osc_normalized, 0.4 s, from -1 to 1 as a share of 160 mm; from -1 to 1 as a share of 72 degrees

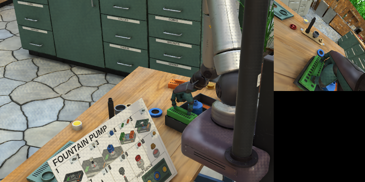R 383 -160 92, 0 -2 -100, 100 9 0, 35, tips 21 13 124, 14 81 125, 6 45 63, -9 35 65, -19 36 59. Base. Camera -495 982 1017, 61 -61 -50, -73 -68 -4

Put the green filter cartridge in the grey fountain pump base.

[0.002, 0.004, -0.170, 0.000, 0.000, 0.000, 0.60, 0.000, 0.000, 0.000, 0.000, 0.000, 0.000, 0.000, 0.000, 0.000, 0.000, 0.000, 0.000, 0.000, 0.000, 0.000, 0.000, 0.000, 0.000]
